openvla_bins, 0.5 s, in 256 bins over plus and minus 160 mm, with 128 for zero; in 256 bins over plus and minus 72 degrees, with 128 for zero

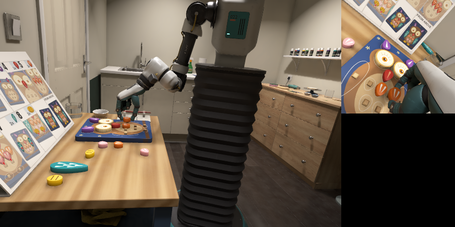R -172 15 792, -9 96 28, -98 -5 -17, 14, tips 15 26 124, 15 66 125, 6 45 63, -10 42 56, -22 42 51. Base. Camera 305, 9 -95 -28

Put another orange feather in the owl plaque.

126 135 129 128 129 128 0 128 128 128 128 128 128 128 128 128 128 128 128 128 128 128 128 128 128
